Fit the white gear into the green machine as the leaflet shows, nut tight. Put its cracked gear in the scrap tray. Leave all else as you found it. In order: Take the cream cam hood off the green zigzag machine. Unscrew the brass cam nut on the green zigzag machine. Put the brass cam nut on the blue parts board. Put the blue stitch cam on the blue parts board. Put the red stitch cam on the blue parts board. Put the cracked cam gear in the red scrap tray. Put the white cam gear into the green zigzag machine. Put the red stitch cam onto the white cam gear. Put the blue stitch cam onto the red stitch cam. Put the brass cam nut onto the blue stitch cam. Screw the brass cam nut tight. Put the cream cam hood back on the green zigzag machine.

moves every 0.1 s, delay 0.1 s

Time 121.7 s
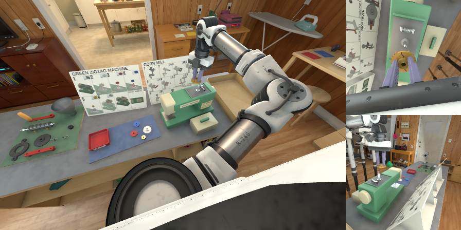C553 R531599383500600500572500431021e566554300

R450504480
R450507480
R450509480
R451511480
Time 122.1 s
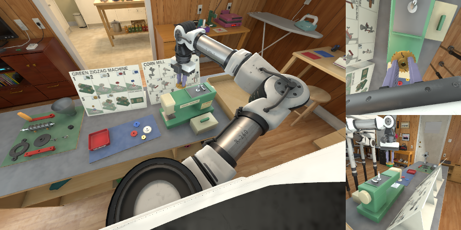C553 R509601374500600500572500431021e564552302

R451512480
R451512480
R451513480
R452514480
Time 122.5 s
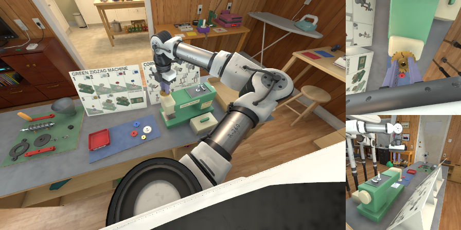C553 R488606365500600500572500431021e559552308

R452515480
R452515481
R452516481
R452517480
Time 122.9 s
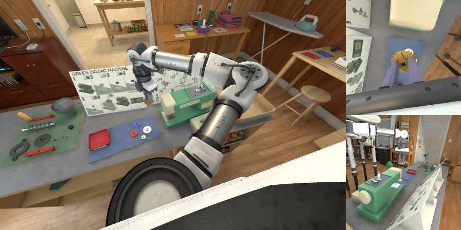C553 R467613357500600500572500431021e550552317

R452517480
R452517481
R453517481
R453519481
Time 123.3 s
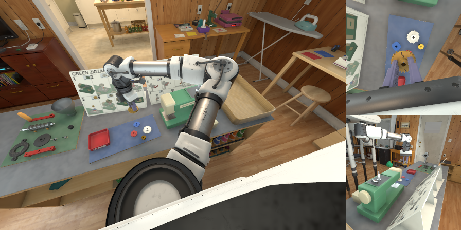C553 R446620348500600500572500431021e536554326

R453519481
R453520481
R454521481
R454521481
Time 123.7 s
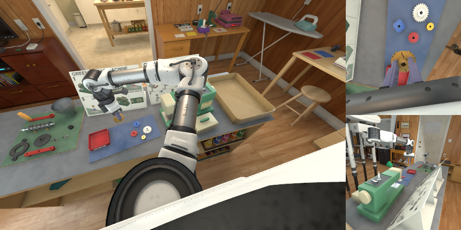C553 R426629340500600500572500431021e517557334

R454522481
R455524482
R456525482
R458527483
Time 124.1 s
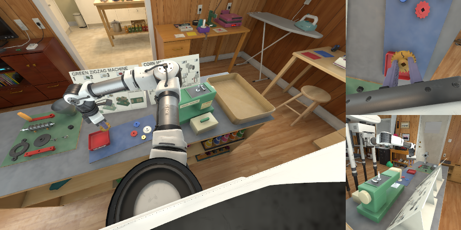C553 R406639332500600500572500431021e497563338

R462530484
R470528488
R483523493
R493514497
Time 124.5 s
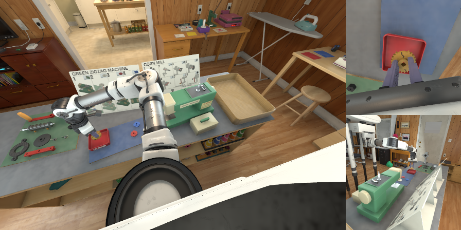C553 R391651326500600500572500431021e479570337

R498506500
hold
R500500500
hold
R499503500
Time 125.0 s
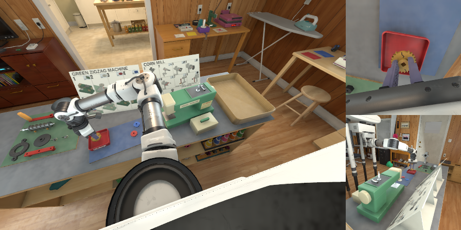C553 R390654326500600500572501431021e477573337

R498510500
R498517500
R499521500
R500519500
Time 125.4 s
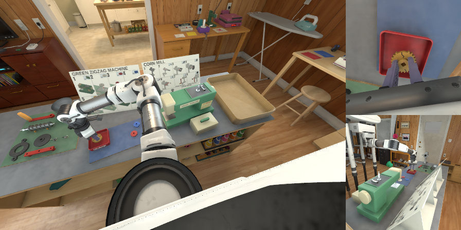C553 R389659326500600500572500431021e476575337

R500513500
R500508500
hold
hold
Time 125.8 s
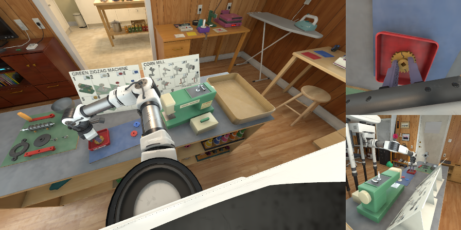C553 R389664325500600500572500431021e475578337

R500500500500501500519
hold
hold
hold
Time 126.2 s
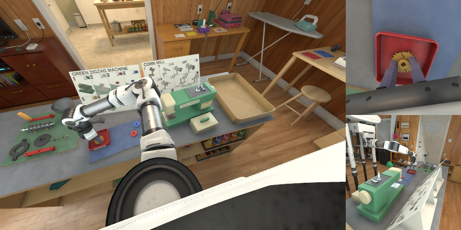C553 R389664325500600500572500430036e475578337

R500499500
R500492500
R501484501
R505480502
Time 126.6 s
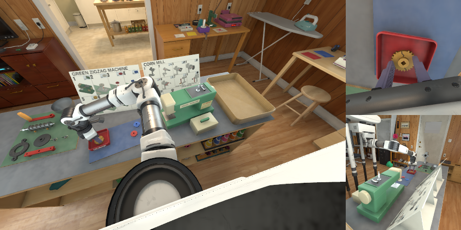C553 R389662325500600500572501430040e475578337

R512479503
R526482507
R540486510
R548491512
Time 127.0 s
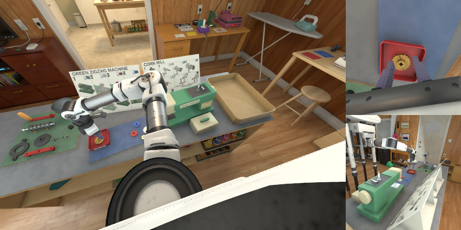C553 R398654328500600501572501430040e482572338

R550495513
R550498513
R551499513
R551501513
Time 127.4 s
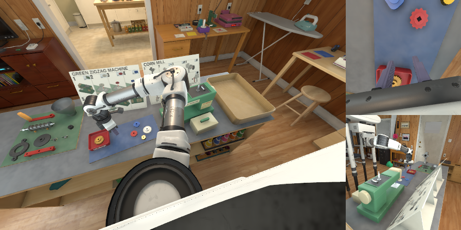C553 R419652333499600501572501430040e504568338

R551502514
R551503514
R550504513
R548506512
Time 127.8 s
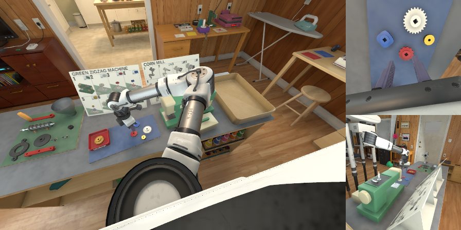C553 R442652339499600500572501430040e525565333

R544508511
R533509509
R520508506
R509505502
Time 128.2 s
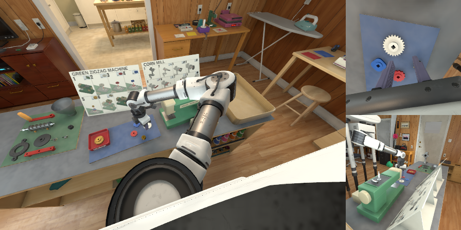C553 R458656343499600500572501430040e540565326

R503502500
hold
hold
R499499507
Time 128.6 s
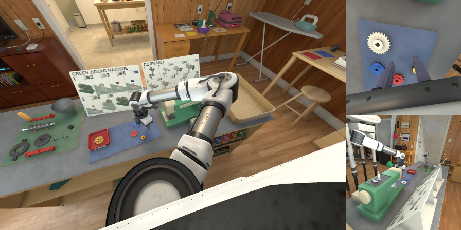C553 R460657343499600500572500430040e542565325

R499500515
R498501522
R497502528
R497505530
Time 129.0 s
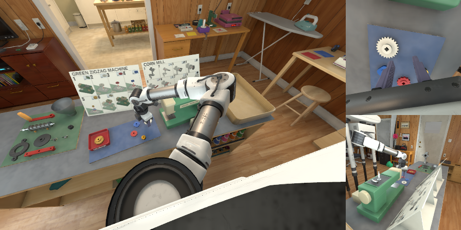C553 R459657351500600500572500430040e541566326

R498509527
R499513517
R499515507
R500514502
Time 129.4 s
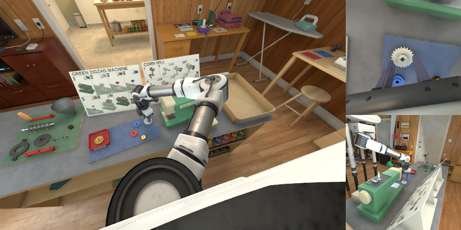C553 R458661360500600500572500430040e537569329

R500510501
R500505500
hold
hold
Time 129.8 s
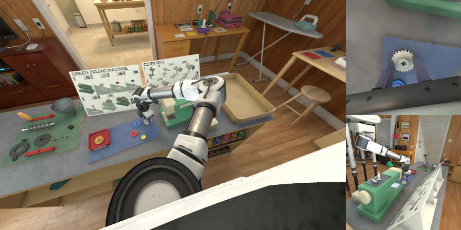C553 R458665360500600500572500430040e536572329

R500500500
R500500500500500500460
hold
hold
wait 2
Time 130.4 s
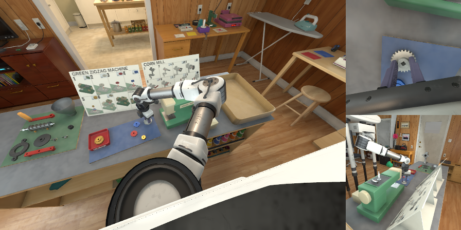C553 R458665360500600500572500430022e536572329

hold
R500499500
R500492500
R500482500
R500469500
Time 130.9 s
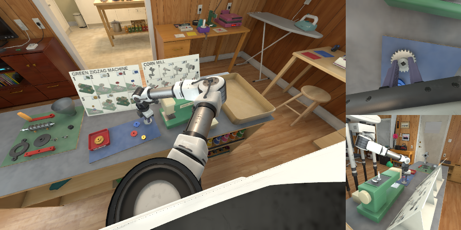C553 R458664360500600500572500430021e536571329

R500458500
R500451500
R500448500e505477493
R500447499
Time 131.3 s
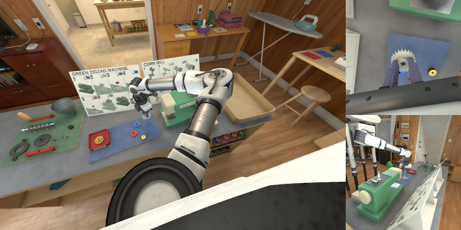C553 R458647360500600501572501430021e538562327

R502448500
R508450503
R517452505
R529459509
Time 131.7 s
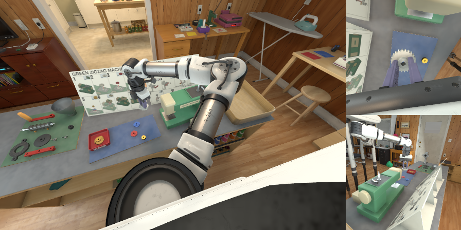C553 R460624361500600500572501430021e541552323

R537466512
R543474514e524506484
R546479515e525511484
R549484516
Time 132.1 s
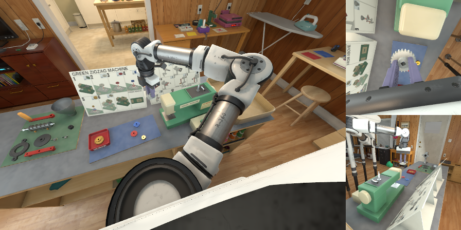C553 R474608365499600500572501430021e550548315

R549486516
R549490516
R550492516
R550494516
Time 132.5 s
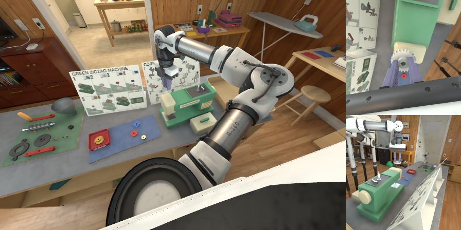C553 R496602372499600500572500430021e559549307

R550496516
R551498516
R551500517
R548502516e504498494
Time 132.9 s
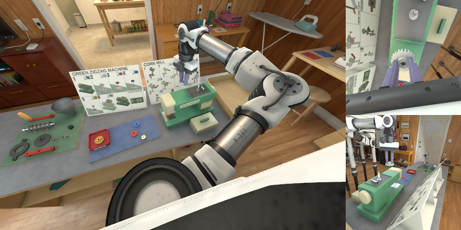C553 R518600379499600500572500430021e564551302

R545504514e503498495
R534505510
R521507507
R509504504
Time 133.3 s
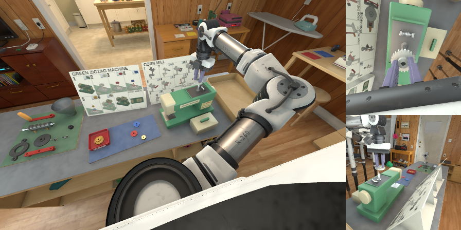C553 R537602385499600500572500430021e566552300

R502501501
hold
R500500500500499500500
hold
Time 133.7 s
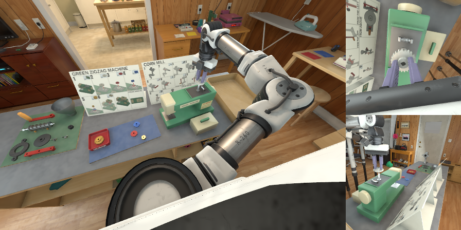C553 R539603386500600500572500430021e566553300

hold
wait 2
R500504500
R499508500
R499511500500501500500
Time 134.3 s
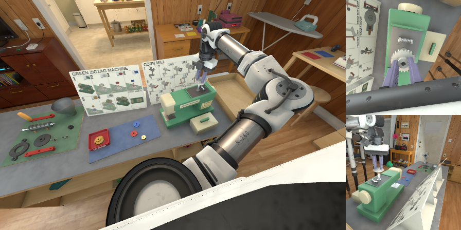C553 R539603386500600500572500431021e566553300

R500512500
R501513500
R501513500
R500513500
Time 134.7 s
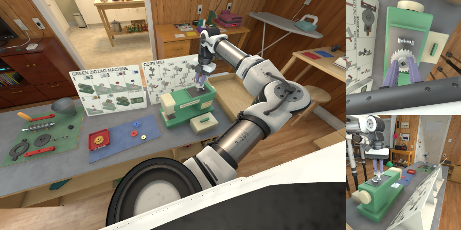C553 R539609386500600500572500430021e567555300

R500513500
R500513500
R500512500
R500511500
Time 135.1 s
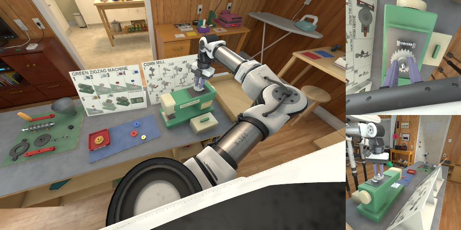C553 R539614386500600500572500430021e567558300

R500508500
R500504500
hold
hold
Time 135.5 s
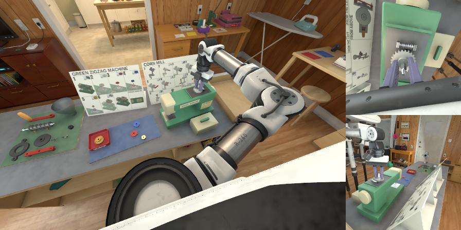C553 R539617386500600500572500430021e568560300

R500502500500500500535
R500501500
hold
hold
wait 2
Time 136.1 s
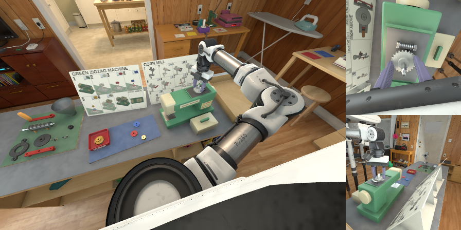C553 R539618386500600500572500430051e568560300

hold
hold
R500495500
R500488500
R500478500
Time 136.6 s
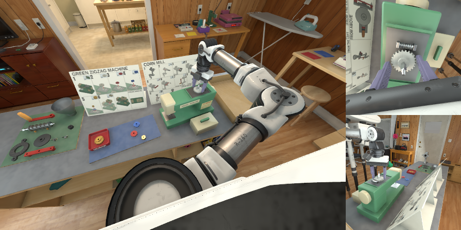C553 R539617386500600500572500430056e568559300

R500467500
R495465497500499500500
R486470493500498500500
R473479487500497500500
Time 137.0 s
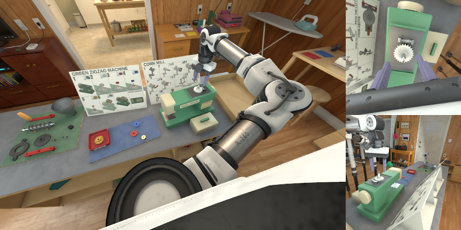C553 R538605386500600500572500431056e566554300

R461488481500496500500
R455496477500495500500
R453501476500496500500
R452506476499496500500
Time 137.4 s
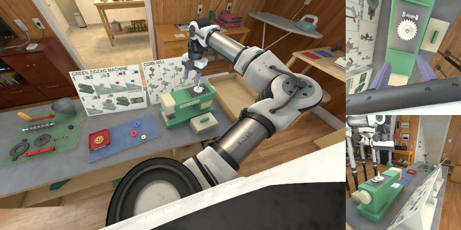C553 R523599378500600501576500435056e566549299

R452509476499495500500
R453511477500495501500
R454513477500496501500
R455516477499496500500e489498513
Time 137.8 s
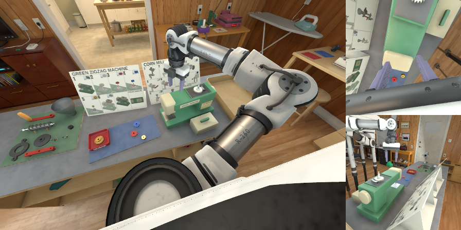C553 R502602368500600501580500440056e563548301

R454518477499496500500
R455519478500496501500
R456520478500495501500
R457522478500495500500
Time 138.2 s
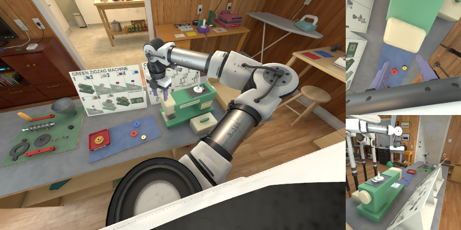C553 R482610358500600500584500445056e558549308

R457524479500496500500
R458527480500496501500
R460529480500496501500
R462532480500496500500
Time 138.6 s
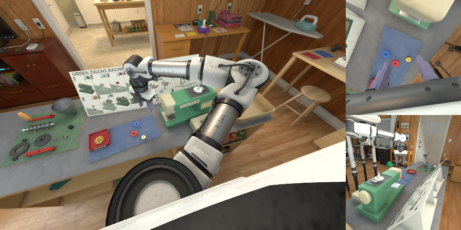C553 R464620349500600500587500451056e548551318

R464534482500495500500
R467537484500495500500
R470541485500496501500
R475544488500496501500
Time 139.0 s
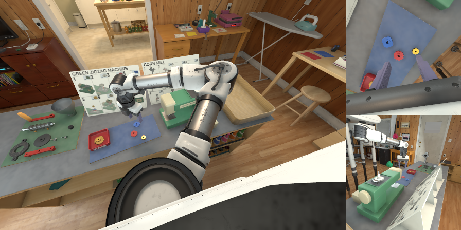C553 R448635341501600500590499457056e535558328

R482545491500496500500
R489540494500497500500
R495529497500498501500
R498517499500498501500
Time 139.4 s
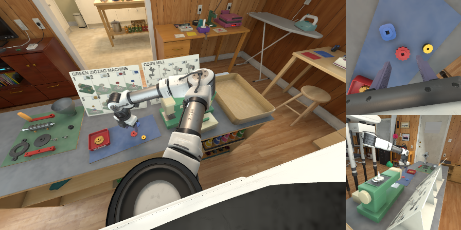C553 R440654336500600500592499462056e526568333

hold
hold
hold
hold
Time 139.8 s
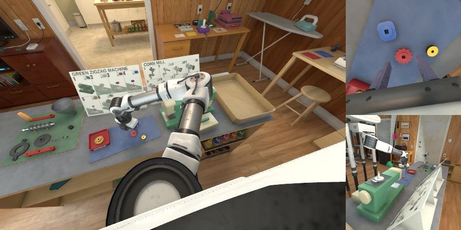C553 R439659336500600500593500464056e525571334

R501506501
R501512501
R501515501
R500516501
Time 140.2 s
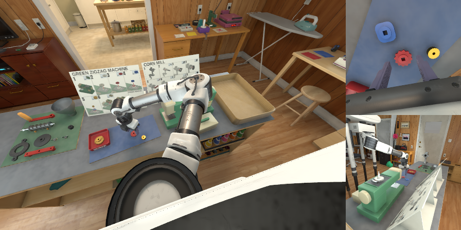C553 R439662336500600499593500464056e525572334

R500513500
R500510500
R500505500
hold
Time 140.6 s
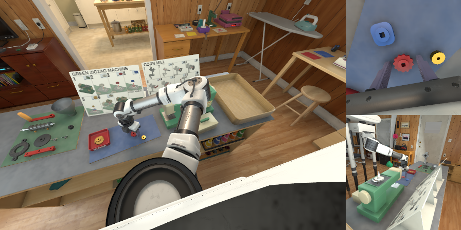C553 R439667336500600500593500464056e524575335

hold
hold
R500500500500500500460
R500500500500500500460
R500500500500500500460
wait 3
R500500500500500500460
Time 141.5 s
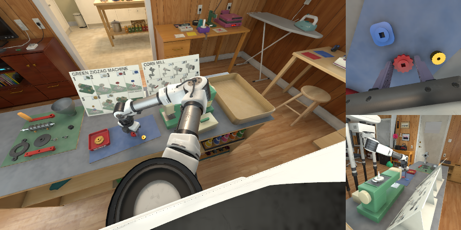C553 R439667336500600500593500464042e524575335

R500500500500500500490
R500495500500500500490
R500487500500500500490
R501476500
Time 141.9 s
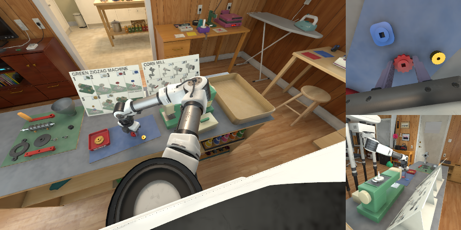C553 R439666336500600500593500464041e524575334

R502464501
R506455503
R511451505
R517451508
